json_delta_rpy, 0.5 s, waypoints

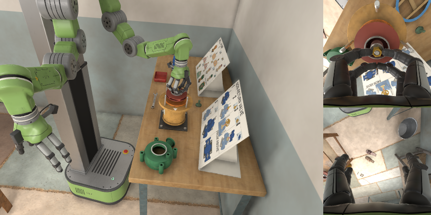R 203 -590 304, 0 0 -100, 99 -17 0, 126, tips 18 -74 147, 18 74 147, -18 74 147, -18 -74 147. L 525 2 213, 5 -4 -100, 62 79 0, 18, tips 18 17 131, 18 -17 130, -18 -7 131, -18 7 131. Base. Camera 619 -923 836, -15 77 -62, 97 23 5

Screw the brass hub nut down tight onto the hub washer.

{"right": {"position": {"x": -0.2, "y": 0.0, "z": 0.0}, "rotation": {"roll": 0.0, "pitch": -0.1, "yaw": 0.0}, "index": {"index_x": 0.0, "index_y": -0.1, "index_z": 0.0}, "middle": {"middle_x": 0.0, "middle_y": -0.1, "middle_z": 0.0}, "ring": {"ring_x": 0.0, "ring_y": 0.1, "ring_z": 0.0}}, "left": {"position": {"x": 4.2, "y": 10.6, "z": -0.4}, "rotation": {"roll": -0.2, "pitch": -0.3, "yaw": 37.3}, "grip": 0.00, "thumb": {"thumb_x": 0.0, "thumb_y": -21.2, "thumb_z": -13.1}, "index": {"index_x": 0.0, "index_y": 27.2, "index_z": -18.8}, "middle": {"middle_x": 0.0, "middle_y": 25.9, "middle_z": -21.7}, "ring": {"ring_x": 0.0, "ring_y": -26.7, "ring_z": -22.1}}}
